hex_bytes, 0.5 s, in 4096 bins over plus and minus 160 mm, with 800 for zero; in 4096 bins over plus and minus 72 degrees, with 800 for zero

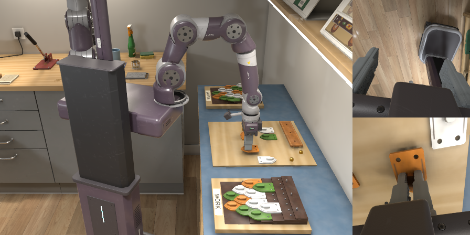R 269 809 1248, -1 100 0, -2 0 -100, 11. L -438 586 1735, 0 100 0, 92 0 -39, 94. Base. Camera 849, -1 47 88, 100 3 0

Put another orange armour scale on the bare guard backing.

7F9B6554F800800800FFF7FE7F2804800800800000800800800
